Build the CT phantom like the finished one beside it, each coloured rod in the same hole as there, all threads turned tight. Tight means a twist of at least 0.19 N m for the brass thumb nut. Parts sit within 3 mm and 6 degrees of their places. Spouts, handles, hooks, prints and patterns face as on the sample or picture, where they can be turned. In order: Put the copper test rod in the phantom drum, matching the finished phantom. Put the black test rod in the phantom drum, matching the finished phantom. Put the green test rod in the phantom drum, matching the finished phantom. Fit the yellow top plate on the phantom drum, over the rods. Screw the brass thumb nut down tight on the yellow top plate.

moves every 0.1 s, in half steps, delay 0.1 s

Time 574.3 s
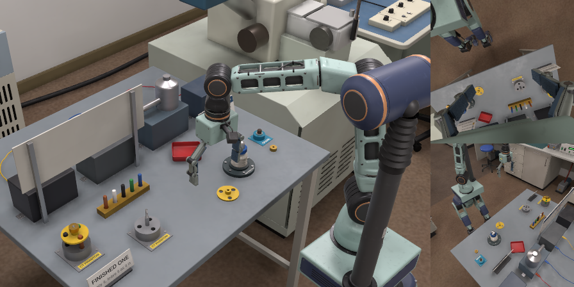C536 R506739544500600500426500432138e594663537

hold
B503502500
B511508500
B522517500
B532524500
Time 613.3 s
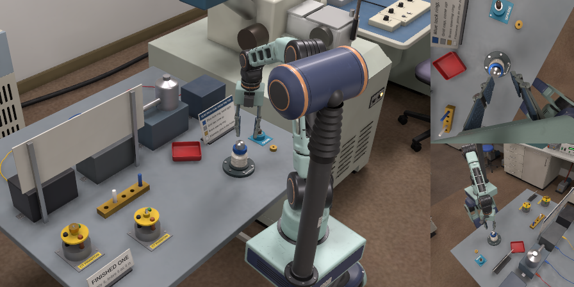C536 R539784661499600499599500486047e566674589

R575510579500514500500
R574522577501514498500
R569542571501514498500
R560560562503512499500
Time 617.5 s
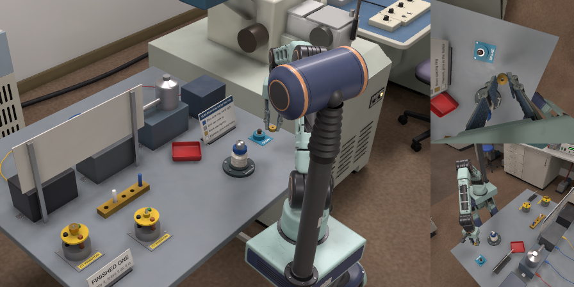C536 R558791682500600500599500484027e571683601

R429462428499476502500
R424480423499474502500
R423490420498474499500
R423498420498474499500
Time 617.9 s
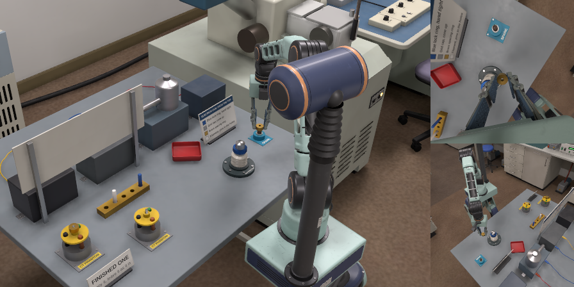C536 R543783666500600500600500502027e567674589

R422500422497472501500
R423500420497472501500
R424500423500472500500
R421500420500472500500
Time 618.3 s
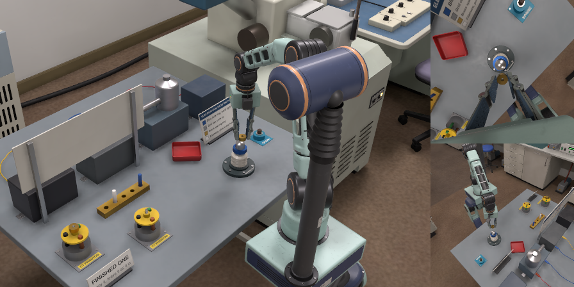C536 R527783648500600500597500523027e563670580

R423498420497472501500
R422500422497470501500
R422500422499470502500
R423500420499472502500
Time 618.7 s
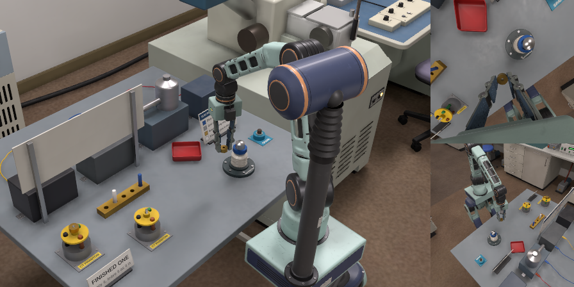C536 R510783631500600500590500544027e560668573

R425500421500472500500
R422500422500472500500
R421500420497474501500
R423500420497474501500
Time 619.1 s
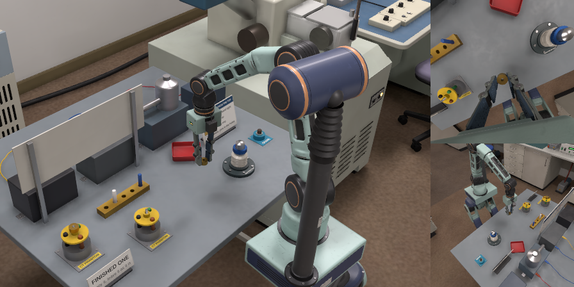C536 R494783613500600500579500562027e555668570

R422500422499474502500
R422500422500476500500
R423500420500478500500
R422500422499478502500
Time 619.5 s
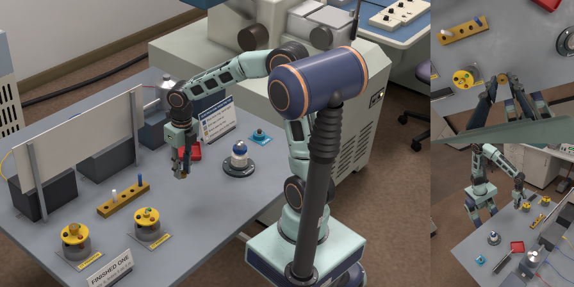C536 R477783595501600500566500575027e548669570

R422502422499478502500
R427508426499480502500
R434518432499484502500
R450528448499488502500
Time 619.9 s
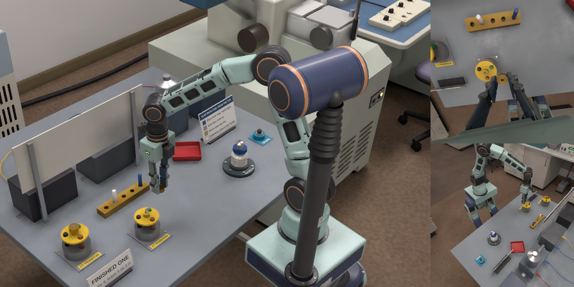C536 R461785578500600500553500585027e537674572

R467534466499490502500
R482530484499494502500
R494522494
R500512500500498500500
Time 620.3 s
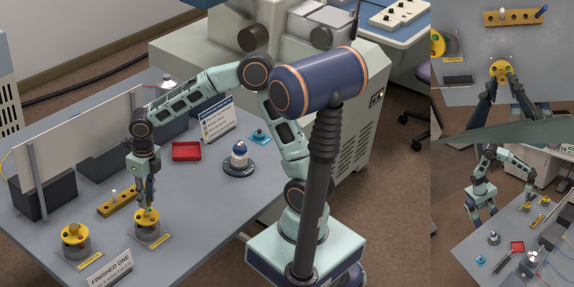C536 R455791572500600500548500588027e531677573

hold
hold
R500498500
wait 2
R500502500
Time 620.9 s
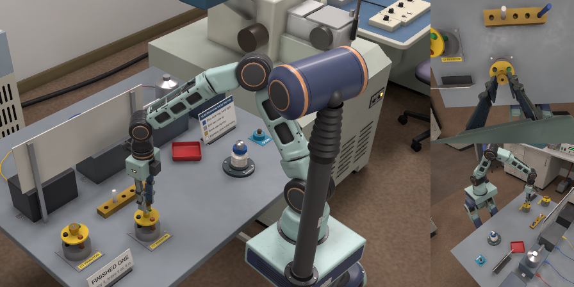C536 R455792572500600500547500588027e531677573

R500508500
R500512500
R500510500500492500500
R500508500500478500500
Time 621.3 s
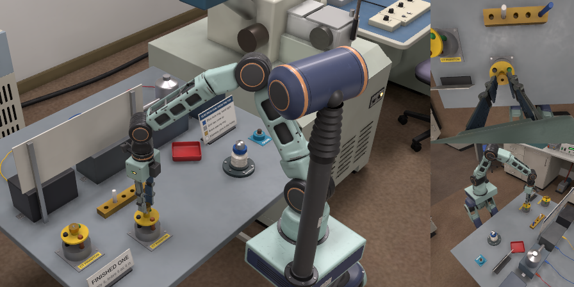C536 R455794572500600500546500589027e530678574

R500508500500470500500
R498506499500468500500
R498506499500468500500
R500508500500470500500e499504504
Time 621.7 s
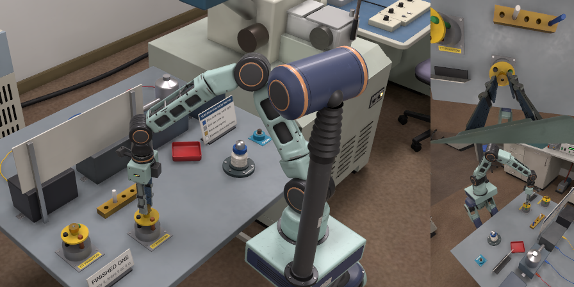C536 R455796572500600500524500597027e530679576

R500510500500480500500
R500508500
R500506500500498500500
hold
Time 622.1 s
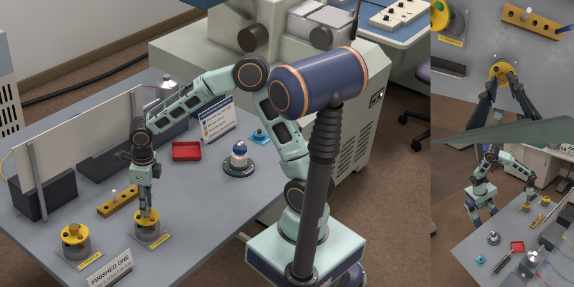C536 R455797572500600500515500599027e529680576

hold
R500500500
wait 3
R500502500500518500500
R500504500500540500500
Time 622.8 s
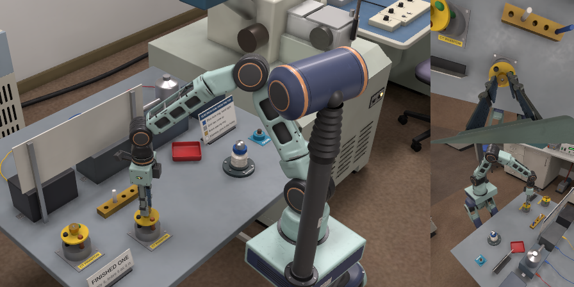C536 R455797572500600500519500598027e529680576

R500504500500568500500
R500504500500592500500
R500504500500604500500
R500504500500608500500
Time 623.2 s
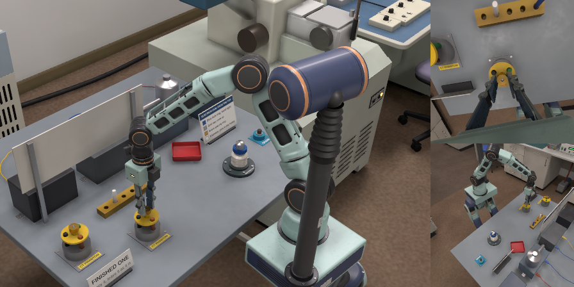C536 R455797572500600499573500569027e528678572

R500504500502612501500
R501504498502614501500
R501504498500612500500
R500504500500614500500
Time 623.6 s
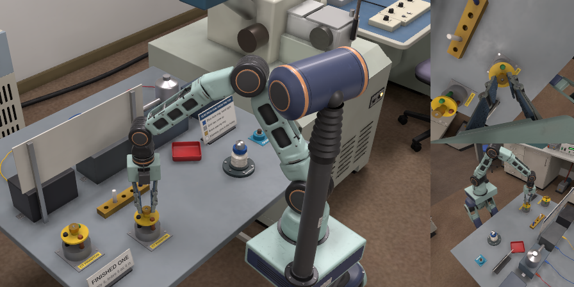C536 R455797572500600500600500493027e527677565

R500504500500614500500
R500504500500614500500
R498504499500612500500
R498502499500614500500
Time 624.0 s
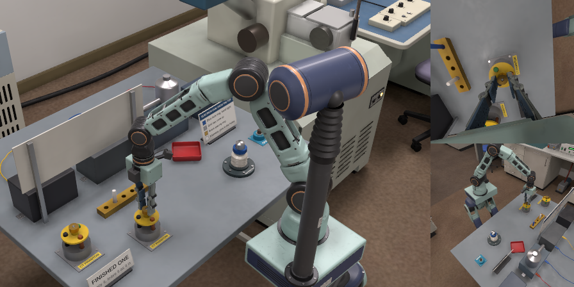C536 R455797572500600500562500421027e526676560

R498502499500614500500e492498468
R498502499500612500500
R498502499500614500500
R499502502500612500500
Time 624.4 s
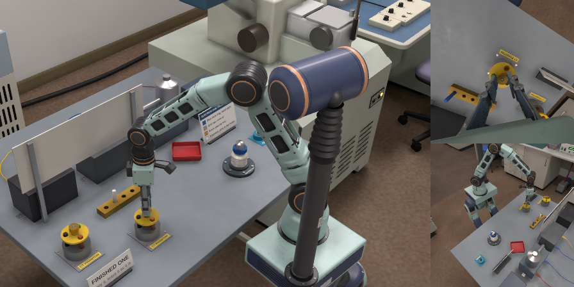C536 R455797572500600499482499402027e525676554

R499502502500612500500
R499502502500612500500
R499502502500612500500
R499502502500612500500
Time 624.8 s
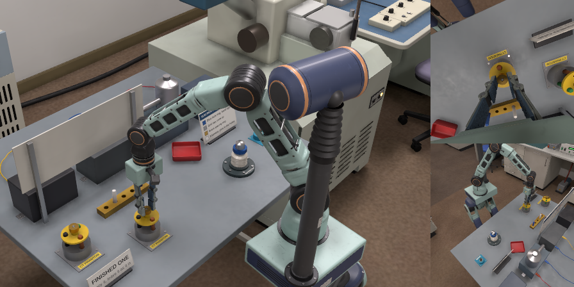C536 R455797572500600499415499448027e523676549

R499502502500610500500
R501502503500612500500
R501502503500612500500
R501502503501612498500e488508467
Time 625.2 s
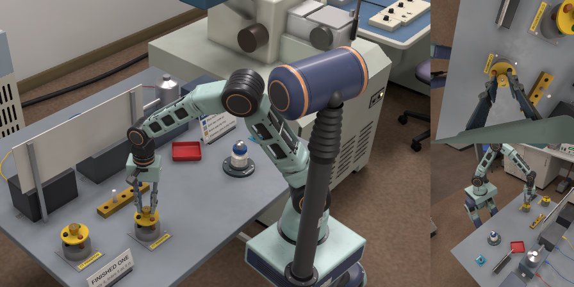C536 R455797572499600499404499528027e522677543

R501502503501610498500
R503502503501610498500
R503502503501612498500
R504502501501612498500
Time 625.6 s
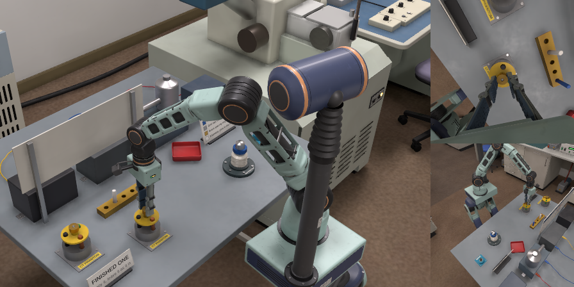C536 R455798572499600500456500590027e520679537

R504502501499612497500
R504502501498608499500
R504502501498590499500
R504502501499564497500e487516468
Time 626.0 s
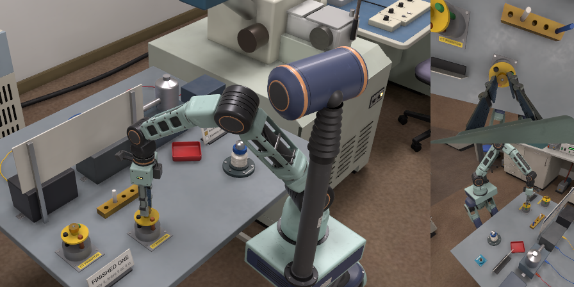C536 R455798572499600500530500595027e518681531

R504502501499534497500
hold
R504502499500502500500
hold
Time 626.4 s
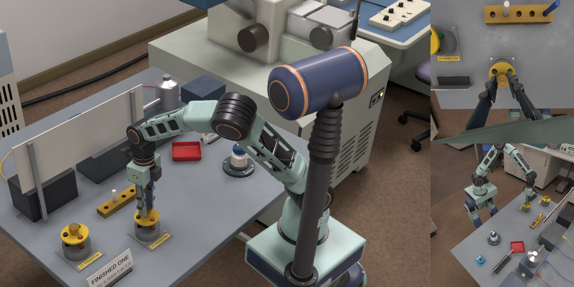C536 R455798572499600500545500589027e517683527

hold
R502502501499480497510
R502502501499458497500
R502502501500434500500
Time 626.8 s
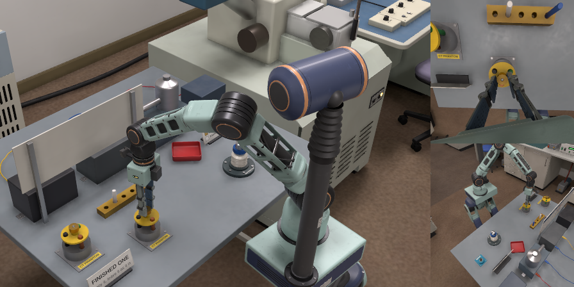C536 R455798572500600500532500595036e517682529

R500500500500414500500
R501500498500400500500
R498500499500396500500
R500500500500394500500
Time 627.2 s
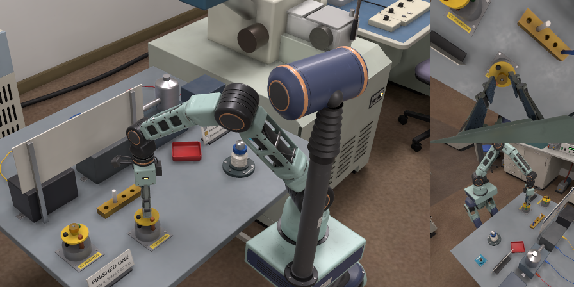C536 R455798572500600500463500593038e519680535

R500498500500394500500
R500500500500392500500
R500500500499394502500
R500500500500394500500e508494521
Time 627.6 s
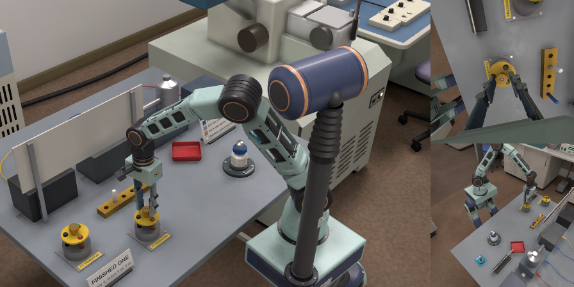C536 R455798572499600500408499538038e521678542

R500500500500394500500
R498500499500392500500
R500500500500394500500
R500500500500394500500
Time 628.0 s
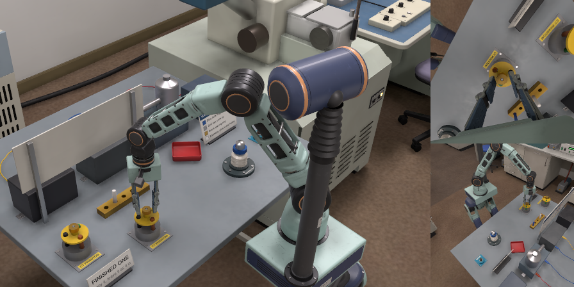C536 R455798572499600500408499460038e523677547

R500500500500394500500
R500500500500394500500
R500500500500394500500
R500500500500394500500
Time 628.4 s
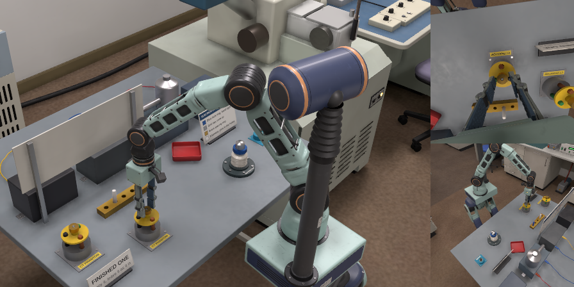C536 R455798572499600500465500407038e524676552

R500500500500394500500
R500500500500394500500
R500500500501394498500
R500502500501394498500e503502518
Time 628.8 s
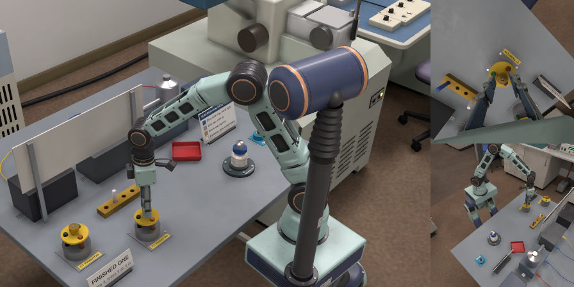C536 R455798572500600500542500409038e525676558

R500502500500392500500
R500500500500394500500
R500500500500394500500
R500500500500394500500
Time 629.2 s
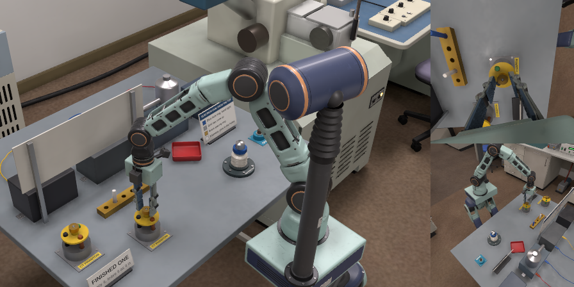C536 R455798572500600500594500467038e526677563

R500500500500394500500
R500500500500394500500
R500502500500394500500
R500500500500394500500
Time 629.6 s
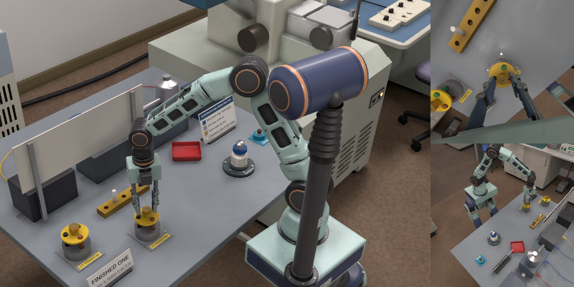C536 R455798572499600500590501544038e528678569

R500500500500394500500
R500500500500394500500e503508524
R500502500501396498500
R500500500500406500500e505512535
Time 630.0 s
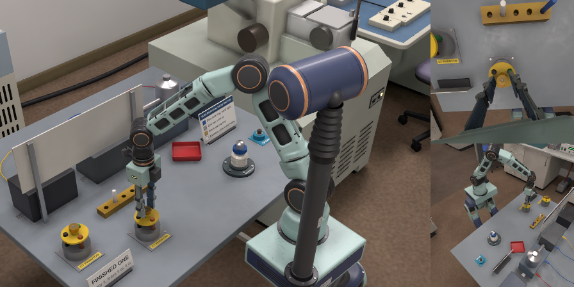C536 R455798572500600500532500595038e529679574

R500502500498422499484e509518551
R502502501498452499500e507520549
R500500500500476500500e507518538
hold
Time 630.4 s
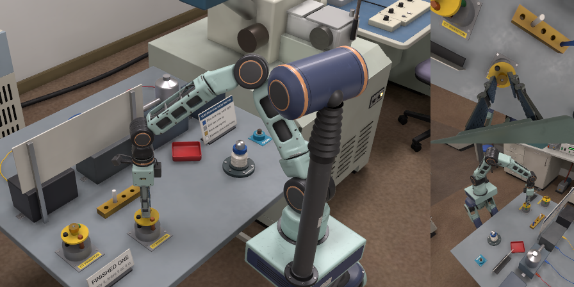C536 R455798572500600500492500600027e530683584

R500498500500498500500
hold
R499500502500500500494
hold
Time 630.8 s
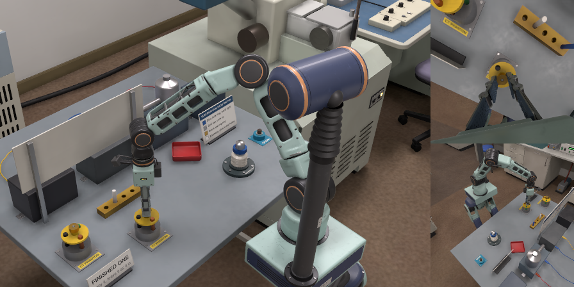C536 R455798572500600500490500600026e530683584

hold
R500500500500518500500e503504509
R500500500500540500500
R500500500500566500500
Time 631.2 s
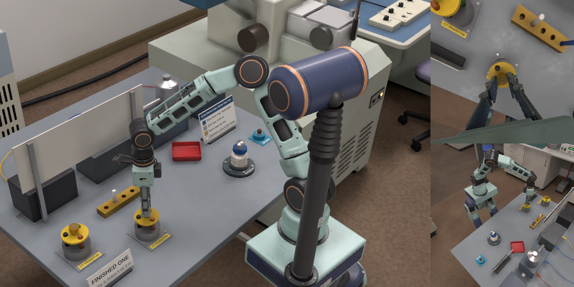C536 R455798572500600500505500600026e530684585

R500500500500588500500
R500500500500600500500
R500500500500606500500
R500498500500608500500
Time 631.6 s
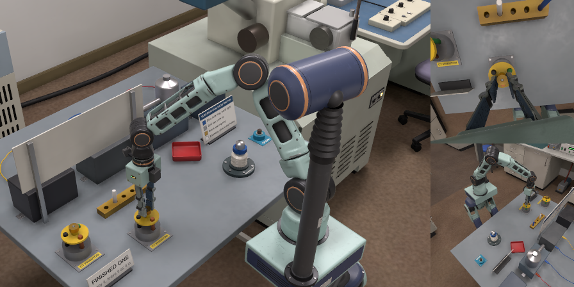C536 R455798572500600499569501573026e529681578

R500498500500610500500
R500498500502610501500
R500498500502608501500
R500498500500608500500
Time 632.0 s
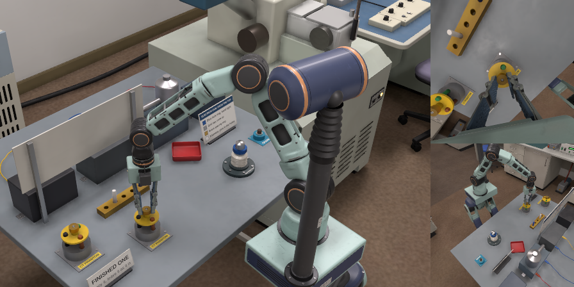C536 R455798572500600500600500500026e528679572

R500498500500610500500
R500498500500608500500
R500498500500608500500
R500498500500608500500
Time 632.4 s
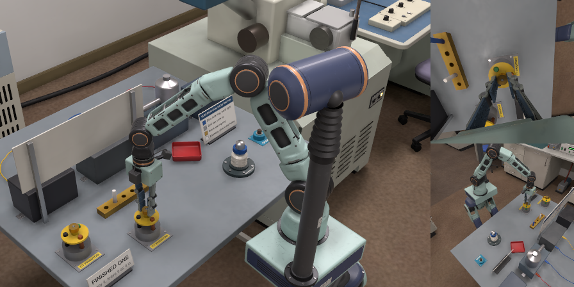C536 R455798572500600499568500427026e527677566

R500498500500608500500
R499498502500608500500
R499498502500610500500
R499498502500608500500
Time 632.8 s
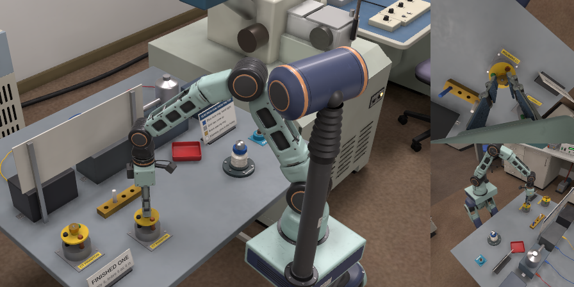C536 R455798572499600499494499400026e526677560

R499498502500608500500
R499498502500610500500
R499498502500608500500
R499498502500608500500
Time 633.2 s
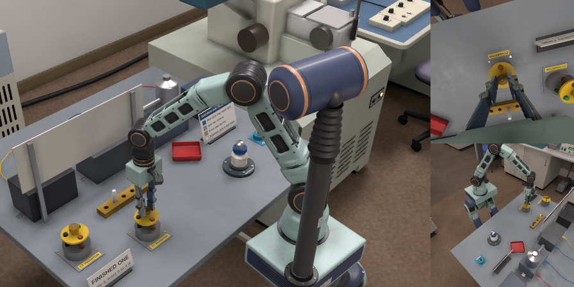C536 R455798572499600500423499436026e524676555

R499498502500610500500
R499498502500608500500e492502468
R499498502500608500500
R499496502500608500500
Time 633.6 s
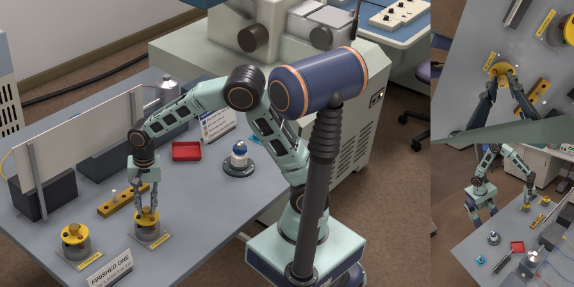C536 R455798572499600500401499512026e523677549

R499496502500608500500
R499496502501610498500
R499496502501610498500
R499496502500608500500
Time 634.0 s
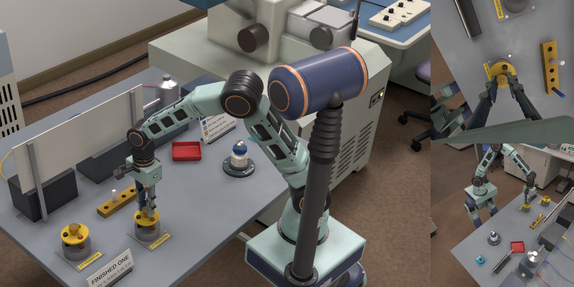C536 R455799572500600500440500580026e521678543

R501496503500610500500
R501496503500610500500
R501496503500606500500
R502496501500586500500e491508470
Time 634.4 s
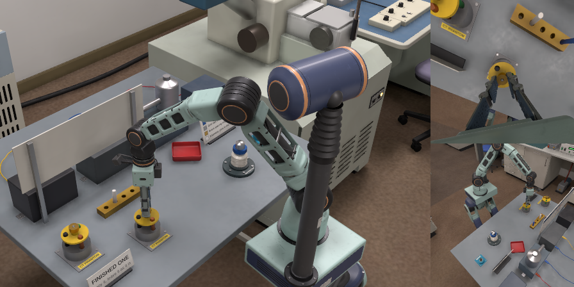C536 R455799572500600500517500599026e519679537

R500496500500562500500e490512467
R500496500500532500500
R500496500500510500500
hold
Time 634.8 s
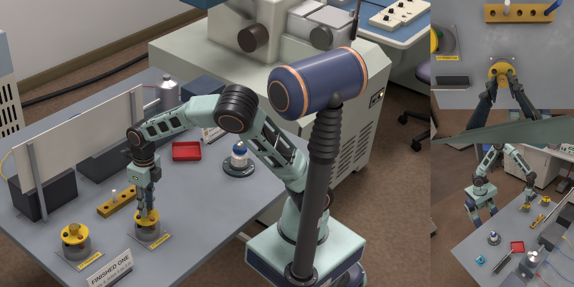C536 R455799572500600500545500590026e518681533

hold
R500496500500482500512e495504488
R500496500500460500500
R502498501500436500500
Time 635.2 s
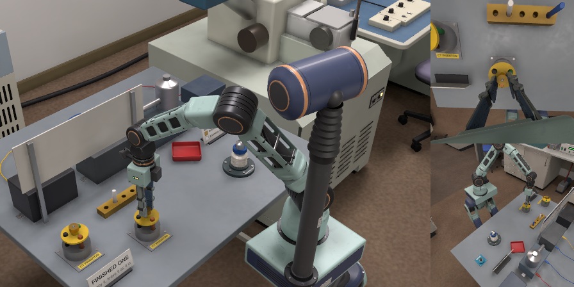C536 R455798572500600500532500595035e518681532

R502502501500414500500
R502502501500402500500
R501500498500396500500
R500500500500396500500
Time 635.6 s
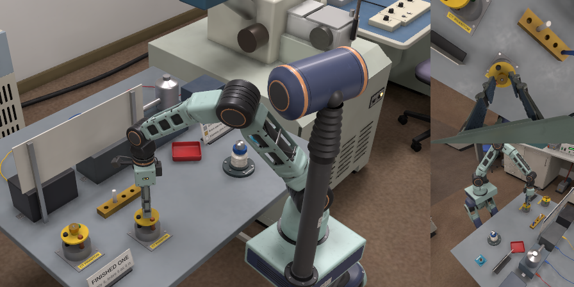C536 R455798572500600500463500593038e520679538

R500500500500394500500
R500500500500394500500
R500500500500394500500
R500500500500394500500
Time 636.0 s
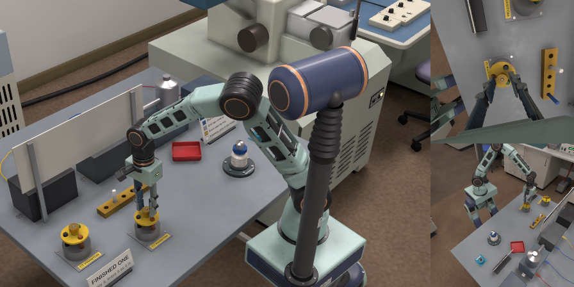C536 R455798572500600500408500539038e521677544

R500500500500392500500
R500500500500394500500
R500500500500394500500
R500500500500394500500
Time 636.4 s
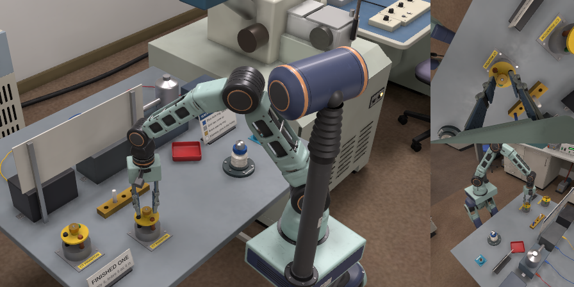C536 R455798572499600500408500461038e523677549

R500500500500394500500
R500500500500392500500
R500500500500392500500
R500500500500394500500
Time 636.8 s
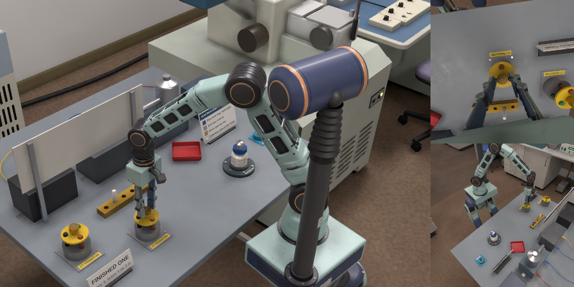C536 R455798572499600500464500407038e525676555

R500500500501394498500
R500500500501392498500
R500500500500392500500
R500500500500394500500
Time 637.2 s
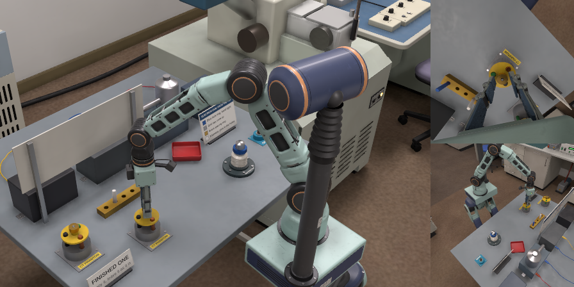C536 R455798572499600500542500409038e526677560

R500500500500394500500
R500500500498394499500
R500502500500394500500
R500500500500394500500
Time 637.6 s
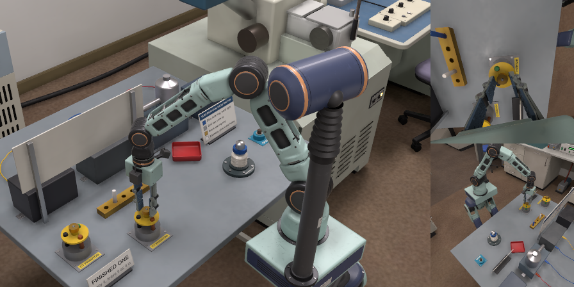C536 R455798572499600500594500467038e527677566

R500500500500394500500
R500500500500394500500
R500502500500394500500e503506522
R500500500500394500500
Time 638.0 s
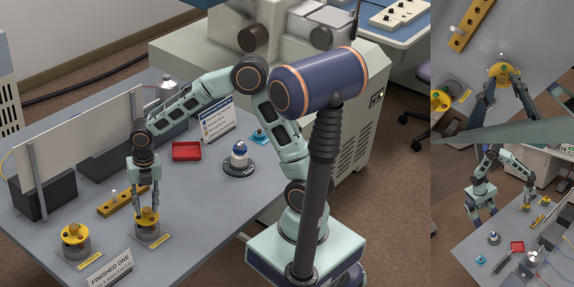C536 R455798572499600500589501545038e528679572

R500500500500394500500
R500500500500394500500
R500500500500396500500
R500500500500408500500
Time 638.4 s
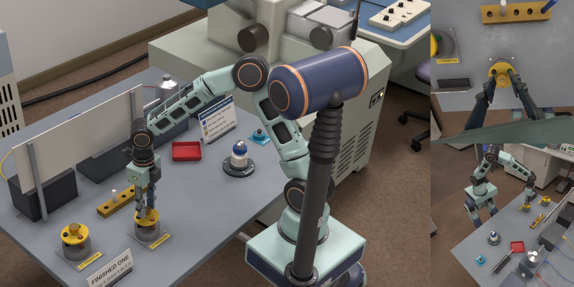C536 R455798572499600500531500595038e529681578

R500502500500422500483e506520540
R500502500500450500500e504520539
R500500500500476500500
R500500500500492500500
